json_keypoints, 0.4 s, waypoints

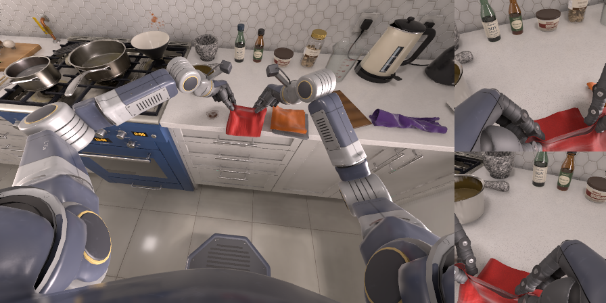R 587 -58 521, -6 50 -87, 100 -2 -8, 0, tips 14 40 125, 25 48 125, 4 49 126, -10 43 56, -22 42 51. L 590 39 521, -8 -49 -87, -100 4 7, 0, tips 15 -41 125, 25 -51 126, 4 -51 126, -10 -43 56, -22 -42 51. Base. Head 6 57. Camera 104 7 970, 54 5 -84, 10 -100 0
{"right": {"points": [593.8, -117.4, 625.1, 577.2, -57.4, 522.0, 597.1, -57.8, 520.5], "thumb": [14.5, 40.1, 124.8], "index": [24.5, 48.0, 125.0], "middle": [3.7, 48.9, 126.2], "ring": [-10.0, 42.9, 55.7], "little": [-21.8, 41.6, 51.0]}, "left": {"points": [600.1, 97.8, 625.3, 580.0, 39.1, 522.1, 599.9, 38.3, 520.6], "thumb": [14.7, -41.4, 124.9], "index": [24.8, -51.1, 125.6], "middle": [3.9, -50.7, 126.2], "ring": [-10.1, -43.2, 55.9], "little": [-21.7, -41.5, 50.8]}, "base": [0.0, 0.0, 0.000], "head": [0.098, 0.999]}

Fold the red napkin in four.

{"right": {"points": [602.3, -118.5, 618.4, 584.7, -57.8, 515.9, 604.7, -58.3, 514.1], "thumb": [17.4, 63.6, 115.3], "index": [20.3, 37.7, 120.4], "middle": [5.0, 37.1, 119.1], "ring": [-10.4, 42.6, 55.7], "little": [-21.3, 41.3, 51.3]}, "left": {"points": [608.7, 98.0, 618.9, 587.7, 38.6, 516.2, 607.6, 38.0, 514.4], "thumb": [17.8, -66.0, 114.5], "index": [20.8, -39.6, 120.6], "middle": [4.9, -38.5, 119.4], "ring": [-10.1, -42.9, 55.8], "little": [-21.3, -41.3, 51.1]}, "base": [0.1, -0.1, 0.000]}
